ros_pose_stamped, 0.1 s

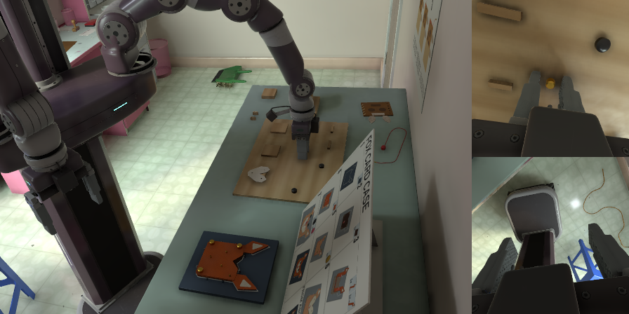R 287 -168 222, 0 0 -100, 0 -100 0, 94. L 404 465 22, 1 0 -100, 43 -90 0, 27. Base. Camera 962 -363 746, -58 57 -59, 75 65 -11
right_pose: {position: {x: 0.2873, y: -0.1681, z: 0.2216}, orientation: {x: 1.000, y: 0.000, z: -0.001, w: 0.001}}
right_gripper: {position: 0.0940}
left_pose: {position: {x: 0.4042, y: 0.4650, z: 0.0223}, orientation: {x: -0.976, y: -0.219, z: -0.004, w: 0.001}}
left_gripper: {position: 0.0270}
base: {forward: 0.0000, left: 0.0000, turn_left: 0.000}

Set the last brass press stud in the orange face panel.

right_pose: {position: {x: 0.2874, y: -0.1680, z: 0.2216}, orientation: {x: 1.000, y: 0.000, z: -0.001, w: 0.001}}
left_pose: {position: {x: 0.4040, y: 0.4656, z: 0.0220}, orientation: {x: -0.976, y: -0.219, z: -0.004, w: 0.001}}
left_gripper: {position: 0.0000}
base: {forward: -0.0001, left: 0.0000, turn_left: 0.000}
